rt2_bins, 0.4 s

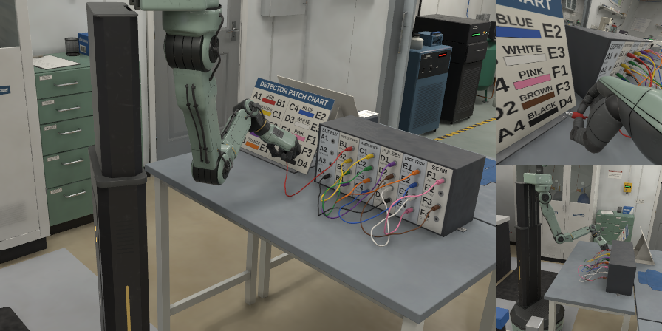R 537 402 71, 27 32 -91, 81 -58 4, 1, tips 22 40 129, 25 66 130, 8 53 76, -13 50 68. Base. Camera -266 -1411 831, 32 87 -37, 95 -32 4

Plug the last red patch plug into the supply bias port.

0 149 57 167 118 113 89 255 128 128 128 128 128 128 128 129 127 128 129 128 128 128 128
